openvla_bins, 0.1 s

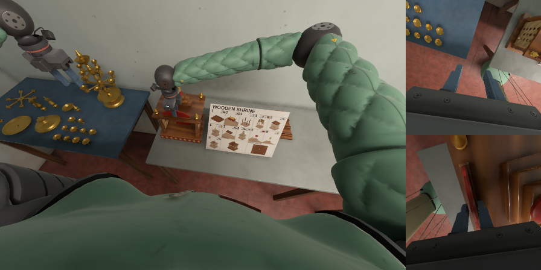R -144 -118 706, 0 51 86, 16 -85 51, 20. L -523 -210 542, 0 51 86, 100 5 -3, 45. Base. Head 9 59. Camera 1591, 0 -51 -86

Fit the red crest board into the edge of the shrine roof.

128 125 123 128 129 129 47 128 128 128 128 128 128 104 128 128 128 128 128
